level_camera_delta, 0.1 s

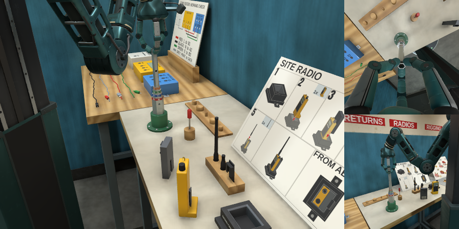R -67 202 950, -1 100 -1, -67 -1 -74, 10, tips 0 -13 152, 11 6 152, -13 7 152. Base. Camera 482, -2 42 91, 100 5 0

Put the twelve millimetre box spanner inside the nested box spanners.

R500515499500500500490t500514492i481489487m519489488 B500500500
